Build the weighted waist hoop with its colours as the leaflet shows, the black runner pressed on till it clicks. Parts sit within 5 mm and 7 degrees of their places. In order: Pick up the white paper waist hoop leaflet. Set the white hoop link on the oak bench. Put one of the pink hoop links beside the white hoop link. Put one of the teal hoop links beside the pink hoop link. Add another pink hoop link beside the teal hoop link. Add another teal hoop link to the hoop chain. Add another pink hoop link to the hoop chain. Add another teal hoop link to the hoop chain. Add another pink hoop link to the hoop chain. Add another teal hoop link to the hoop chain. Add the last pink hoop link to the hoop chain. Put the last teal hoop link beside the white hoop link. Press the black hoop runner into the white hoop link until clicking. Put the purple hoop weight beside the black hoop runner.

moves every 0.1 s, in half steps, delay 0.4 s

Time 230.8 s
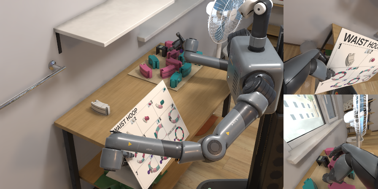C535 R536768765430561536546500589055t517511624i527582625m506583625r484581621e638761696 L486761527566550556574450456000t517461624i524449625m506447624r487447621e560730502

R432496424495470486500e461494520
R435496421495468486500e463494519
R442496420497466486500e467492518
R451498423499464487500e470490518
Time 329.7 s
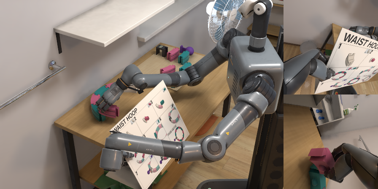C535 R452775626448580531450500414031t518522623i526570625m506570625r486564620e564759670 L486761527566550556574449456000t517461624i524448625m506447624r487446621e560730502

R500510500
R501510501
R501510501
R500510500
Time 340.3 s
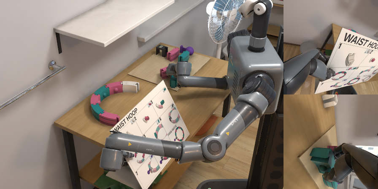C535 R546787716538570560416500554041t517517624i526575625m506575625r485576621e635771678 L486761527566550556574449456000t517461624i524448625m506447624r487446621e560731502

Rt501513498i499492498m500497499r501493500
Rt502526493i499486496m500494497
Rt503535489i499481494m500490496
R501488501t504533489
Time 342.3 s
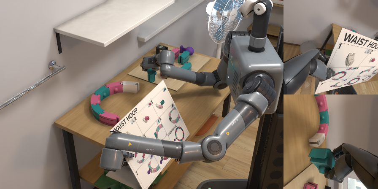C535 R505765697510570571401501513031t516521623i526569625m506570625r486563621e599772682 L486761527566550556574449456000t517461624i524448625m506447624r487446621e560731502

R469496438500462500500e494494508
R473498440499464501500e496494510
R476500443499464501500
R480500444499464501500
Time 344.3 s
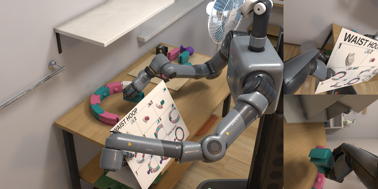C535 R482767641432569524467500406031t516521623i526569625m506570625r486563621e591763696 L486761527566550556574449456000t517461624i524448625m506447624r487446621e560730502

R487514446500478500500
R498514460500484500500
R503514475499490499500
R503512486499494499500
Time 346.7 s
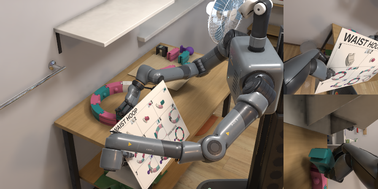C535 R473778621432574501497499400031t517521624i526569625m506569624r486562621e576759691 L486761527566550556574449456000t517461624i524448625m506447624r487446621e560731502

R500508500
R500508500 Lt506468484r499503499
R500510500
R500510500
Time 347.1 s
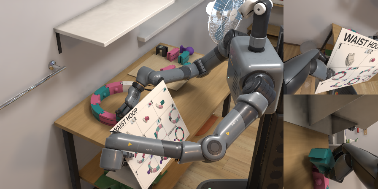C535 R473781621432574501497499400031t517521624i526569625m506569624r486562621e577760691 L486761527566550556574449456000t517461624i524448625m506447624r487446621e560731502

R501510499
R503510500
R501510501
R500510500
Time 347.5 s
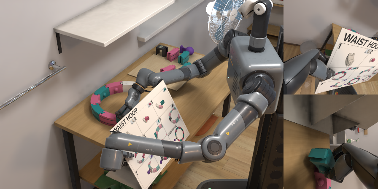C535 R473783621432574501497499400031t517521624i526569625m506569624r486562621e577760691 L486761527566550556574449456000t517461624i524448625m506447624r487446621e560731502

R501510499
R501510501
R501510501
R500510500
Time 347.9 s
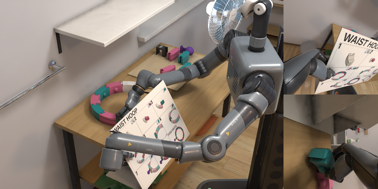C535 R473785620432574501498499400031t517521624i526569625m506569624r486562621e578761691 L486761527566550556574449456000t517461624i524448625m506447624r487446621e560731502

R500508500
R501508501
R501510501
R500508500
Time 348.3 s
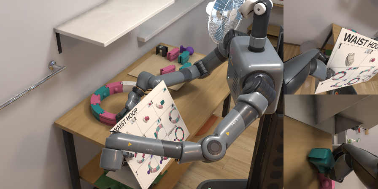C535 R473788620432574501497499400031t517521624i526569625m506569624r486562621e578761690 L486761527566550556574449456000t517461624i524448625m506447624r487446621e560731502

hold
R500504500500500500500
hold
hold
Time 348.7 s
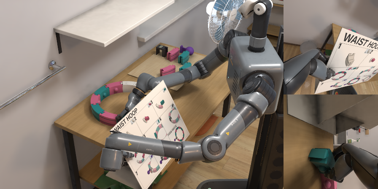C535 R473789620432573501497499400031t516521623i526569625m506570624r486562621e579761690 L486761527566550556574449456000t517461624i524448625m506447624r487446621e560731502

R500500500
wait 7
Rt503525493i499485496m500492498r500498500
Rt501507499i500496499m500498500r500499500
Rt500499500i500501500m500501500r500501500
R500500500t500499500i500501500m500501500r500502500
Rt500499500i500502500m500502500r500503500
Rt500498500i500502500m500502500r500503500
Rt500495500i501506500m500506500r499506500
Rt501492500i501508500m500509500r499511500
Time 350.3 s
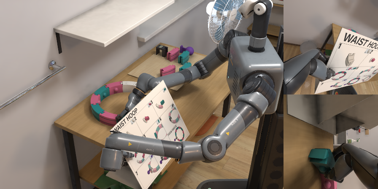C535 R473789620432573501497499400035t516519624i526571625m506571625r486562621e579761690 L486761527566550556574449456000t517461624i524448625m506447624r487446621e560731502

Rt501495500m500506500r499511500
Rt500498500r499510500
Rt500501500
hold
R500494500
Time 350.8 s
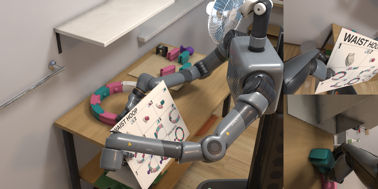C535 R473789620432573501497499400049t517513624i526578625m506579625r485572621e579761690 L486761527566550556574449456000t517461624i524448625m506447624r487446621e560731502

R501476501
R501454504
R503434506500502497500
R507426513500506494500
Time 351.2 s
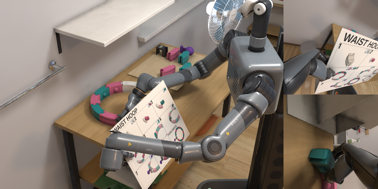C535 R473789620432574501498499400050t517513624i527580625m506580625r484580621e579761690 L486761527566550556574449456000t517461624i524448625m506447624r487446621e560731502

R513442531500518489500
R523468547499526482500
R529486550498530480500
R530492549498530480500
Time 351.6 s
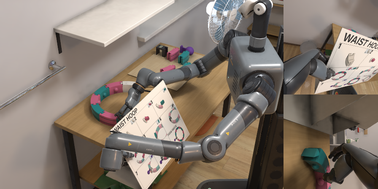C535 R473778621433574502496499400050t517513624i527580625m506580625r484580621e576758693 L486761527566550556574449456000t517461624i524448625m506447624r487446621e560731502

R529492550496532479500e518508505
R527490549493532479500
R527490549492530480500
R529490553493530481500
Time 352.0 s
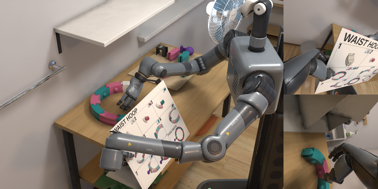C535 R479772631445582513477500403050t517513624i527580625m506580625r484580621e580758696 L486761527566550556574449456000t517461624i524448625m506447624r487446621e560731502

R530492552493530481500
R529494550491530481500
R529496553489532483500
R529496553489532483500
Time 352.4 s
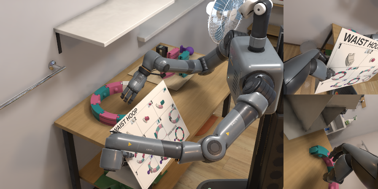C535 R485770643462590519455500411050t517513624i527580625m506580625r484580621e584759697 L486761527566550556574449456000t517461624i524448625m506447624r487446621e560731502

R531498553488530484500
R531500553486530486500
R530500554485530487500
R530500554485530487500
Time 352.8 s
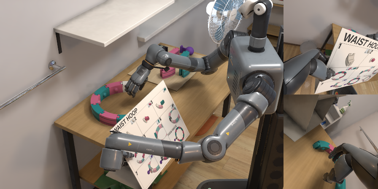C535 R492769653477595520437501422050t517513624i527580625m506580625r484580621e588760699 L486761527566550556574449456000t517461624i524448625m506447624r487446621e560731502

R531500553483532488500e533512494
R531500553483532488500e533514491
R530500554482530490500
R528500556482530493500
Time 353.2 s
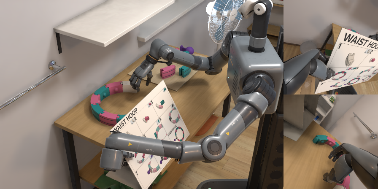C535 R500769666493599511419501441050t517513624i527580625m506580625r484580621e597762701 L486761527566550556574449456000t517461624i524448625m506447624r487446621e560731502

R530500557482530493500
R530498557482530493500
R528496559480530494500
R527496557480530497500
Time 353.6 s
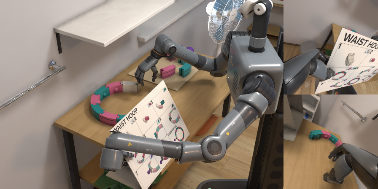C535 R506769677502600498408501461050t517513624i527580625m506580625r484580621e605765699 L486761527566550556574449456000t517461624i524448625m506447624r487446621e560731502

R528496559480530497500
R530496557480530500500
R530496557480532500500
R530496557482532501500
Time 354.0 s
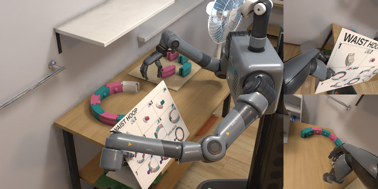C535 R513768690505598482401502483050t517513624i527580625m506580625r484580621e612767697 L486761527566550556574449456000t517461624i524448625m506447624r487446621e560731502

R533498554480530502500
R536500555479530504500
R536500555480530505500
R533502554481530507500
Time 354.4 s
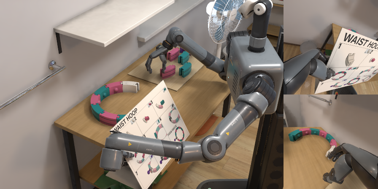C535 R519767702499594466400501507050t517513624i527580625m506580625r484580621e617768693 L486761527566550556574449456000t517461624i524448625m506447624r487446621e560731502

R533504554481530507500
R534506553481530509500
R534508553481530509500e511510468
R534508553483530511500 Lr500504498
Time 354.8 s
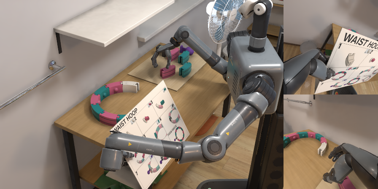C535 R526767714486587454405501530050t517513624i527580625m506580625r484580621e623770688 L486761527566550556574449456000t517461624i524448625m506447624r487446621e560731502

R534508553484530512500
R534510550484528512500e524502482
R527512540487524510500e537494492
R521514530491518508500e541490497
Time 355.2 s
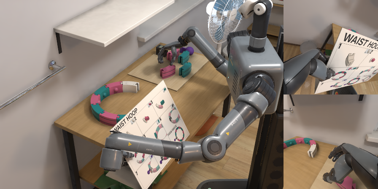C535 R532768724471580447412500548050t517513624i527580625m506580625r484580621e625772684 L486761527566550556574449456000t517461624i524448625m506447624r487446621e560731502

R514518520494512506500e535492497
R508522511496508504500e520496495
R504516504
hold
